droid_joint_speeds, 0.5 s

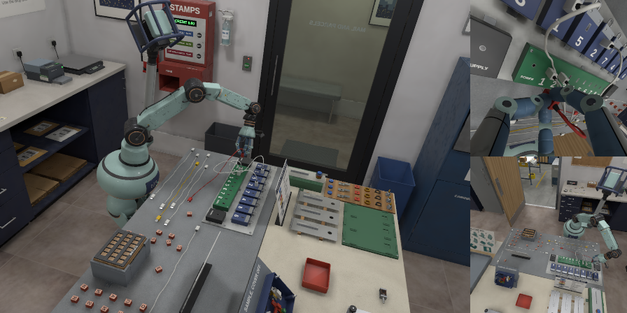R joints -33 40 69 -29 82 132, 507 211 1008, 1 -49 -87, -1 -87 49, 4, tips 0 -5 142, 12 3 146, -13 2 145. Torso joints 274. Base. Camera 885 -1425 2023, -21 82 -53, 95 30 8

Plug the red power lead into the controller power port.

[0.01, 0.13, 0.03, -0.05, -0.11, 0.06, 0.88, 0.000, 0.000, 0.000, 0.000, 0.000, 0.000, 0.000, 0.000, 0.000, 0.000, 0.000, 0.000, 0.000]
